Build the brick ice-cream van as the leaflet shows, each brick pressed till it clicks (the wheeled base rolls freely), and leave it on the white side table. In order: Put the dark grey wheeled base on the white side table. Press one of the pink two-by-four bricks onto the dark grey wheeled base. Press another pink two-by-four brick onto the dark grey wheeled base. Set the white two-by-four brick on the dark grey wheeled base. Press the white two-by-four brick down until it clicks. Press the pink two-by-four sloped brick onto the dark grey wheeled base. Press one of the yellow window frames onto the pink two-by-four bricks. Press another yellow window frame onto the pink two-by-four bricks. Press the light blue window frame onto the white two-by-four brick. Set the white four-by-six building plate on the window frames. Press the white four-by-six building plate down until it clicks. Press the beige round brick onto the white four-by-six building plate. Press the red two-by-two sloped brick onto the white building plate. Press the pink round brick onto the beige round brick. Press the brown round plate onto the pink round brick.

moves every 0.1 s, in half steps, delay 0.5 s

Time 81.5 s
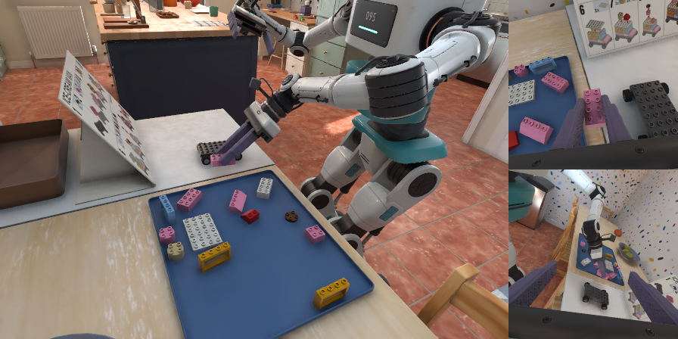C534 R502549508517532407413460471128e554564592 L480606420430568479471500596031e557536370

hold
hold
hold
hold
L498504501
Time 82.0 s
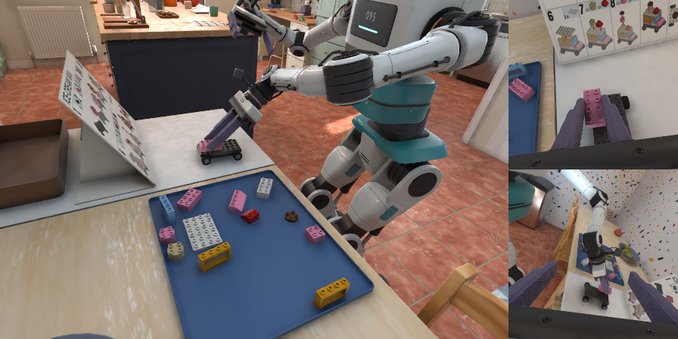C534 R502550508517531407413460471128e554564592 L470608439431568476467500594031e546540390

L497506502499500498500
L499506503
L501504502
L500502500
hold
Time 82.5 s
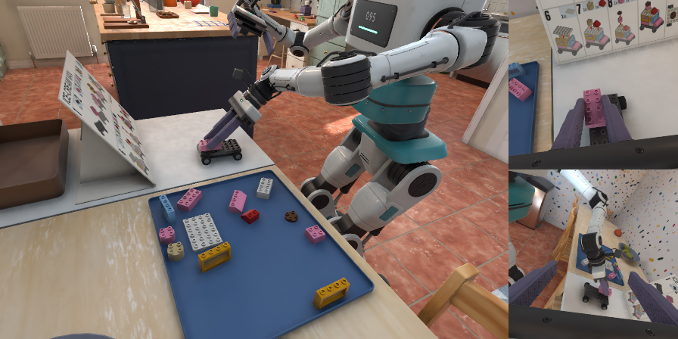C534 R502549508517531407413460471128e554564592 L470608440431568476467500594031e546540390

hold
L500500500501500502500
hold
L500504500
L500506500
L502514499501500497500
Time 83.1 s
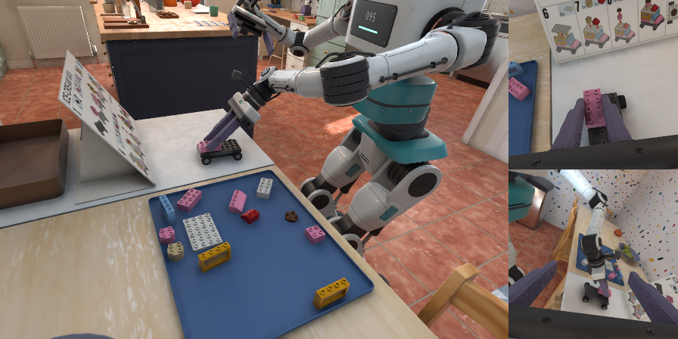C534 R502549508517531407413460471128e554564592 L469609440431569476467500594031e545541391

L503522498501500495500
L508536498501500490500
L511546498500500488500
L511544498
hold
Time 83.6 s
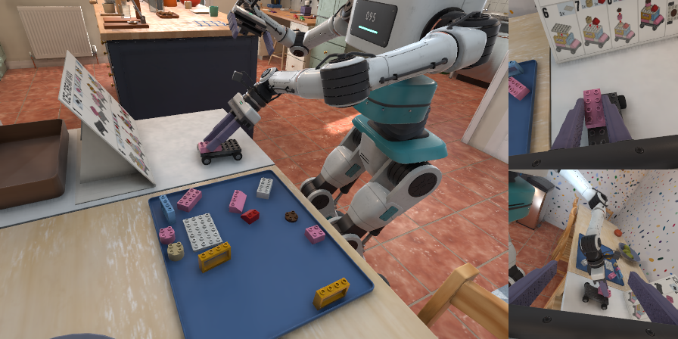C534 R502549508517531407413460471128e554564592 L469610440431568476467500594031e545541391

hold
hold
L506526499500500493500
L502512499501500497500
L500506500
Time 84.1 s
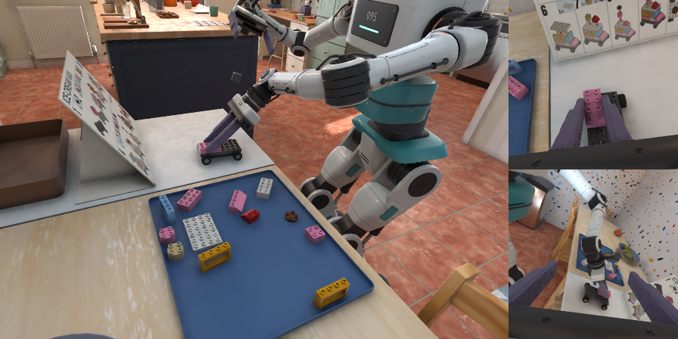C534 R502549508516531406413459471128e554564592 L469611440432569476467500594031e546542391

L500502500501500497510
L500502500500500500509
L500502500500500500500
hold
hold
